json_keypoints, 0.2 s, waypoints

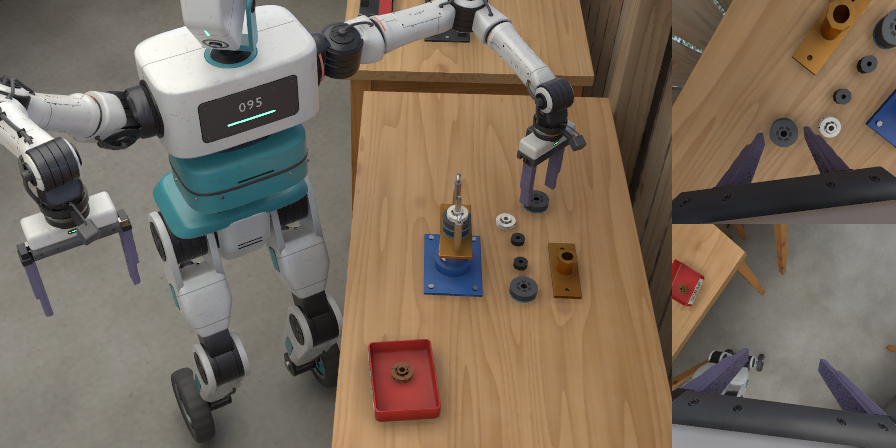R 472 -407 1193, 0 0 -100, 0 -100 0, 128. L 338 578 864, 0 0 -100, 23 -97 0, 72. Camera 1532 -491 2301, -64 31 -70, 45 89 -2
{"right": {"points": [472.0, -407.1, 1313.2, 472.0, -333.1, 1193.2, 472.0, -481.1, 1193.2]}, "left": {"points": [338.2, 578.2, 983.6, 348.8, 533.4, 863.7, 327.5, 622.9, 863.6]}}

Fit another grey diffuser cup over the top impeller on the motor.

{"right": {"points": [472.1, -407.0, 1313.2, 472.3, -333.0, 1193.2, 472.0, -481.0, 1193.2]}, "left": {"points": [337.2, 577.7, 964.7, 347.9, 532.9, 844.8, 326.6, 622.4, 844.7]}}
